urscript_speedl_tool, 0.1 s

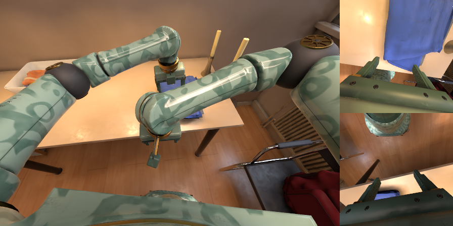R -29 407 164, -3 99 11, -99 -2 -10, 90. L 6 382 394, 8 100 6, 99 -8 13, 90. Base. Head 5 55. Camera 551, 0 82 57, 100 0 0

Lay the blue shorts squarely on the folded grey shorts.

speedl(in_tool([0.000, 0.000, 0.000, 0.00, 0.00, 0.00]), a=5) # right
rq_move(47) # right
speedl(in_tool([-0.003, -0.001, -0.002, 0.00, 0.00, 0.00]), a=5) # left
rq_move(46) # left
set_base([-0.242, 0.000, -0.01])
set_head([0.00, 0.00])
